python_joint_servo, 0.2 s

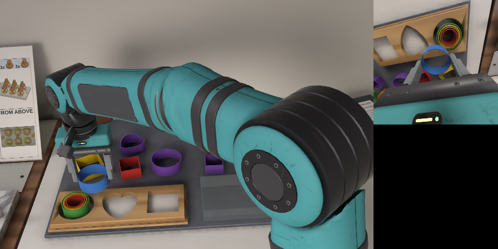R joints -33 8 100 -1 71 39, 623 359 85, 1 0 -100, 10 99 0, 67. Camera -168 233 734, 82 -10 -57, -16 -99 -6
arm.servo_j([-0.571, 0.142, 1.751, -0.009, 1.242, 0.679])
arm.gripper.move(0.067)

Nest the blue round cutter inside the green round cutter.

arm.servo_j([-0.651, 0.144, 1.765, -0.001, 1.226, 0.756])
arm.gripper.move(0.057)
